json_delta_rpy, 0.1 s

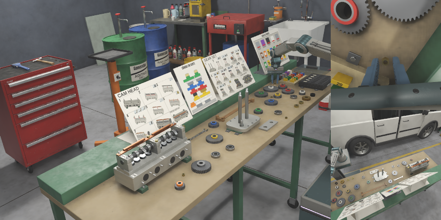R -200 -641 18, 0 0 -100, 52 -85 0, 25. Base. Camera 2083 468 906, -64 -65 -40, -68 73 -9

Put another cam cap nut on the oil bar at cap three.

{}
